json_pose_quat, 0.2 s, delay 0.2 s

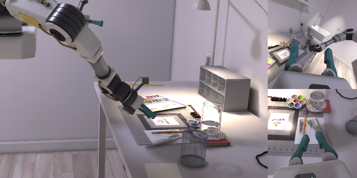R 556 -200 94, 78 -2 -62, 16 -96 22, 17. L 377 86 398, 53 -85 -7, -84 -53 9, 72. Camera 188 -1420 505, 23 94 -24, 97 -23 4
{"right": {"position": [0.556, -0.200, 0.094], "rotation": [0.067, 0.892, 0.122, 0.431], "gripper": 0.017}, "left": {"position": [0.377, 0.086, 0.398], "rotation": [0.358, 0.655, -0.326, 0.580], "gripper": 0.072}}

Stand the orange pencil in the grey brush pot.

{"right": {"position": [0.543, -0.156, 0.060], "rotation": [0.014, 0.906, -0.023, 0.423]}, "left": {"position": [0.377, 0.087, 0.397]}}
